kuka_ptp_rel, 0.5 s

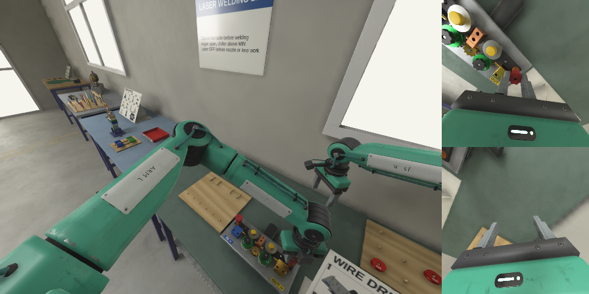R joints 104 40 -115 90 -80 74 -65, 647 -248 191, 0 0 -100, 93 37 0, 78. L joints 95 -5 -113 98 92 -67 -70, 424 -141 104, -1 0 -100, 16 -99 0, 25. Torso joints 735. Base. Camera 143 21 686, 81 22 -55, 26 -96 0

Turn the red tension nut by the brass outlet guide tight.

R: PTP_REL {A1 -0.02, A2 -0.03, A3 0.00, A4 -0.05, A5 0.01, A6 0.00, A7 -0.02}
L: PTP_REL {A1 -0.60, A2 0.39, A3 0.55, A4 -0.08, A5 -0.23, A6 -0.38, A7 -10.64}
L: GRIP(40.0)
